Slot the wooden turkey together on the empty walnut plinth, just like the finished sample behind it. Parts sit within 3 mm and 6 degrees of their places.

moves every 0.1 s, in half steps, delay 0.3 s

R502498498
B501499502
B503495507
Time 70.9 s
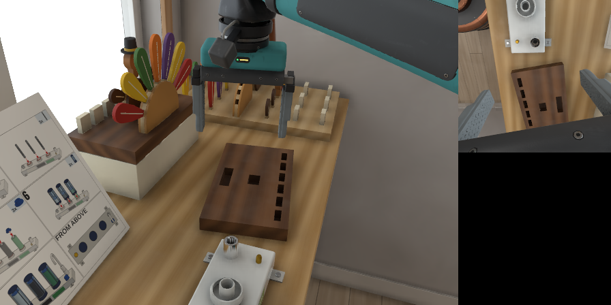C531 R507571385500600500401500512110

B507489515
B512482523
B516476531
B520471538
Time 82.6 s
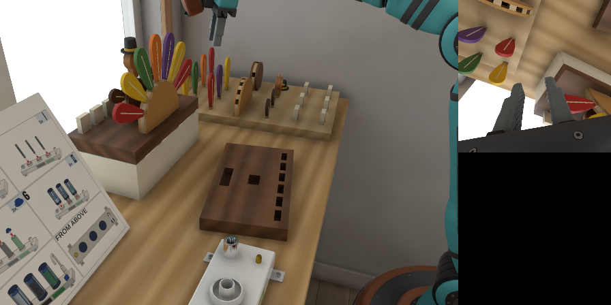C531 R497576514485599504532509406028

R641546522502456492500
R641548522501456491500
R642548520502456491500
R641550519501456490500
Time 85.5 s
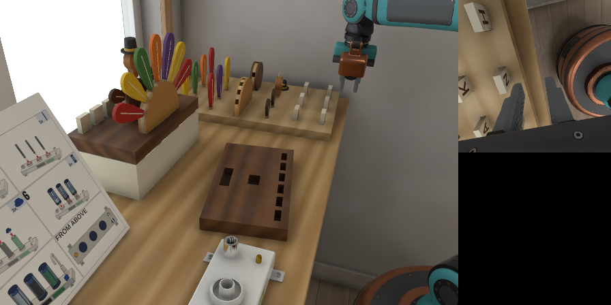C531 R591613532501600500595500470028

R459546509
R478550505
R492546501
R499536498
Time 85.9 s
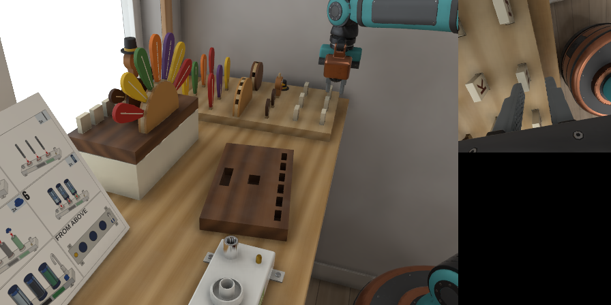C531 R581616534501600500595499470028

R501522497
R501510497
hold
R501500497500502500472
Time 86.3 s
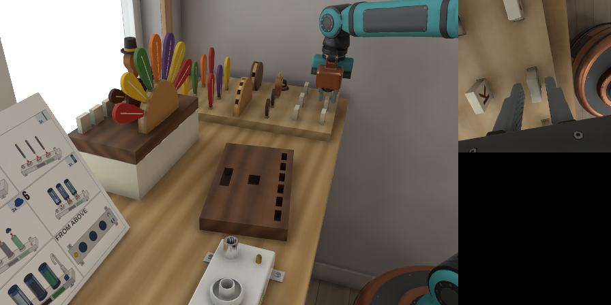C531 R578624535501600500595499470028

R501498497
hold
hold
R501496497
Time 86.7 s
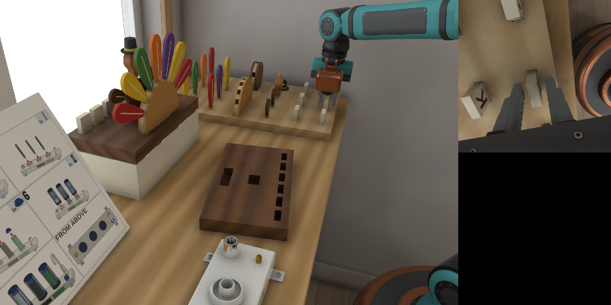C531 R578626535501600500595500470020

R501486497
R501470497
R501448496
R497430490
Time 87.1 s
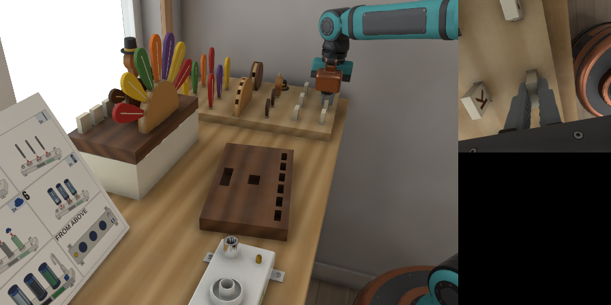C531 R578626535501600500595499469011

R487420473500498500500
R478422451
R463432419500496500500
R452446396500496500500
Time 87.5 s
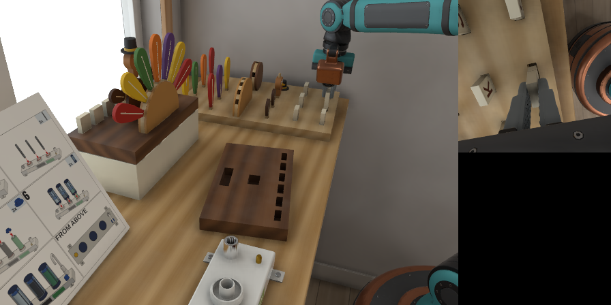C531 R578618535501600500595499469011

R443460380500494500500
R440474372
R439486368499494502500
R440494367499494502500
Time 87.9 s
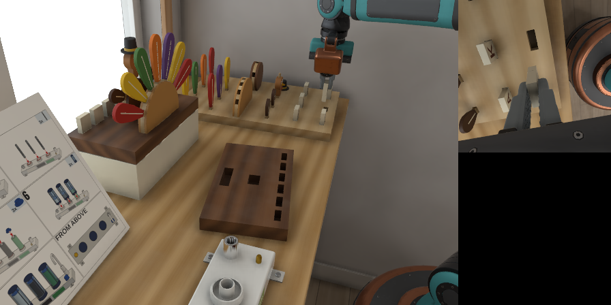C531 R572608523501600501596499471011

R441500365499494502500
R440504365498494501500
R439508365498494501500
R441512367498494501500
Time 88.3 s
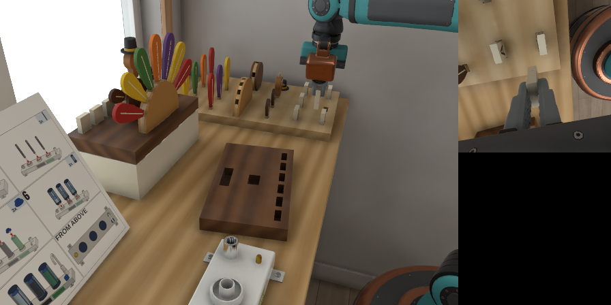C531 R562606502501600501597499474011

R442514366499494502500
R441516368499494502500
R442518366498494500500
R441520368498492500500
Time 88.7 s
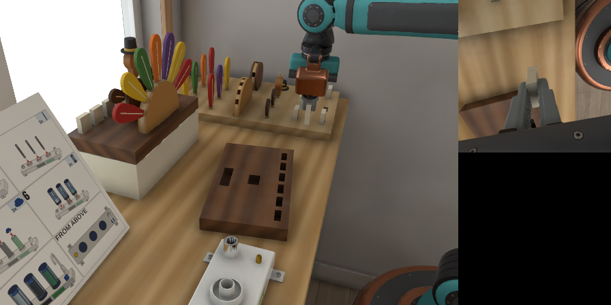C531 R553607481501600501597499477011

R443522367
R445524372498494500500
R451524387
R460524408
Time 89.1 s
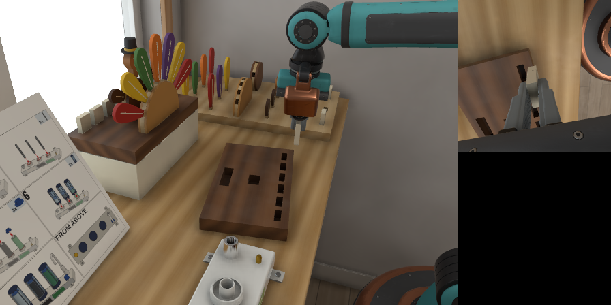C531 R543610461501600501598499480011

R472522438
R485520464
R495514485498500502500
R499508494
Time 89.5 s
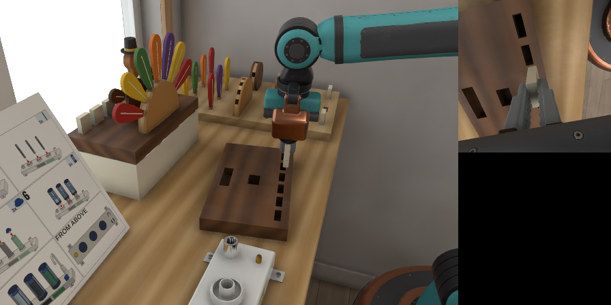C531 R536614443501600501598499482011

hold
hold
hold
hold
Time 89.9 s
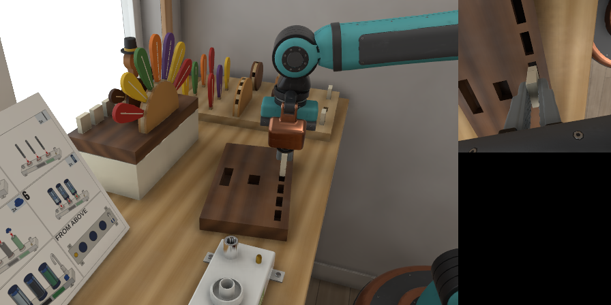C531 R534616440500600500598500482011

hold
hold
R502498502
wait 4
R502502500
R502506500
R502510502
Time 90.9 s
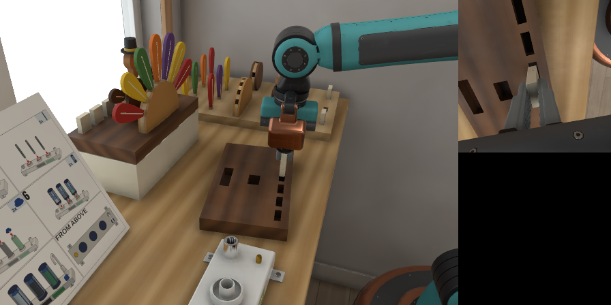C531 R534616440500600500598500482011

R502510502
R502512500
R502512500
R502512500
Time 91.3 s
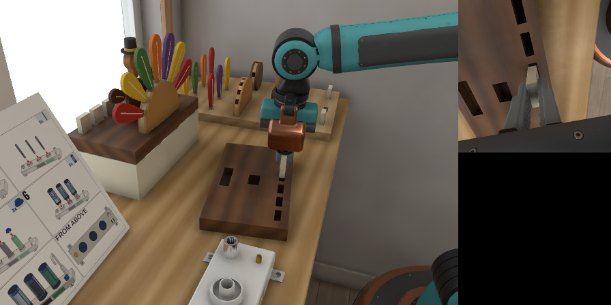C531 R534618441500600500598500482011

R502512500
R502512500
R502514500
R502514500
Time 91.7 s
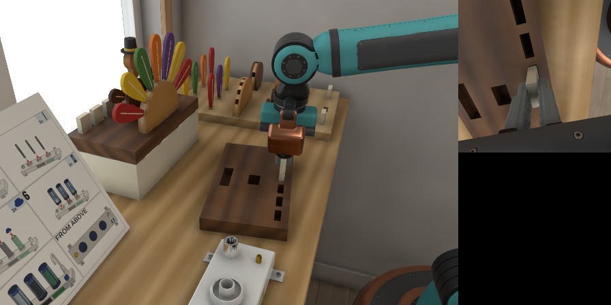C531 R534620441500600500598500482011

R502514500
R502512500
R502510500
R502508500
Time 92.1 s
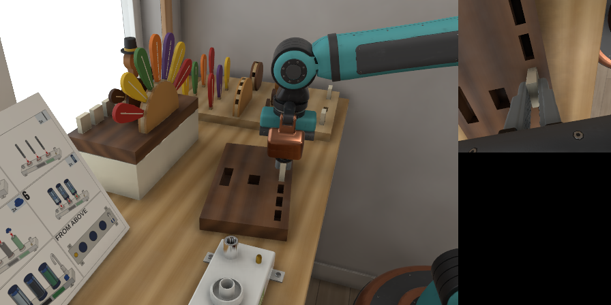C531 R534622441500600500598500482011

hold
hold
hold
R502498500500500500513
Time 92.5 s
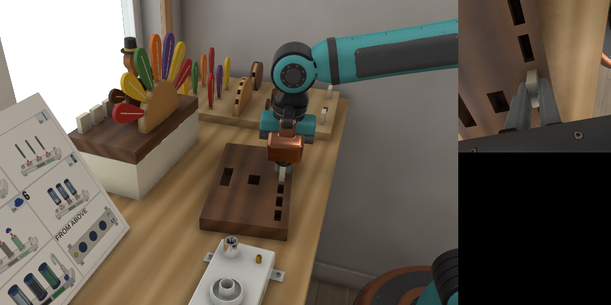C531 R534624441500600500598500482011

hold
hold
hold
R502496500
R502484500
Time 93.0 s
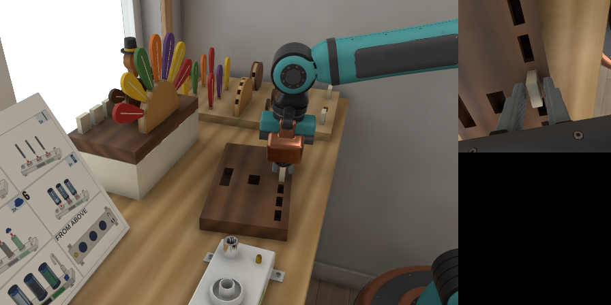C531 R534624441500600500598500482024

R502470500
R502452502
R505442505
R514444524
R527454548500500500504
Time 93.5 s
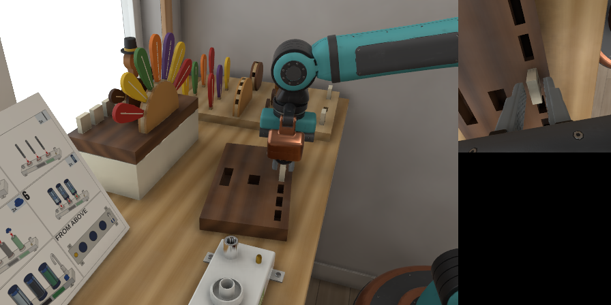C531 R534622441500600500598500482024

R543468582500502500500
R558480608500506500500
R567492626500508500500
R572500633500508500500
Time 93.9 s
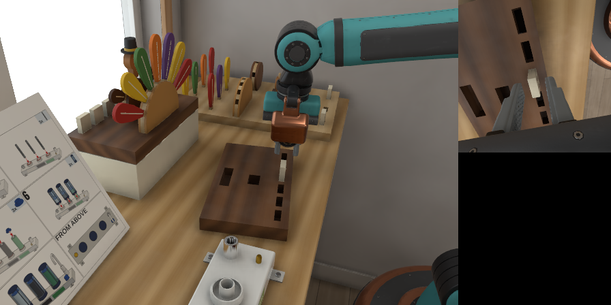C531 R536614445500600500598500482028

R574504636502508500500
R574506638502508500500
R574508637502508500500
R574510639502508500500
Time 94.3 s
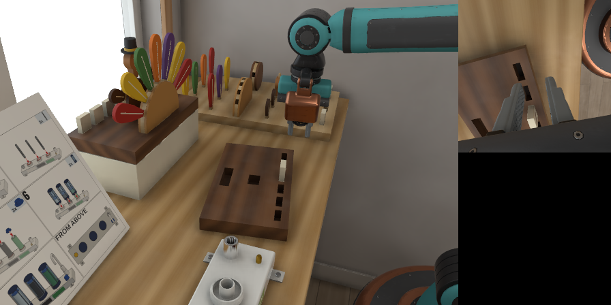C531 R546613464500600499598500479028

R573512639502508500500
R573512638502508500500
R571512632501508498500
R563514622
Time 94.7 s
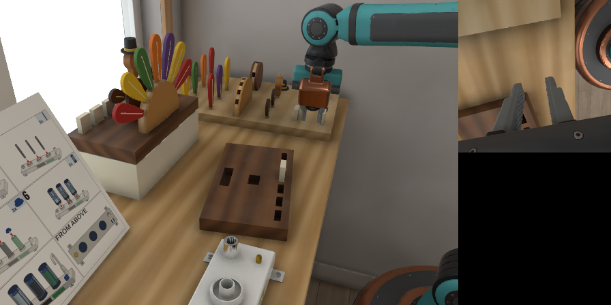C531 R557614486500600499597500475028

R550514594
R537514566504502499500
R521510535
hold
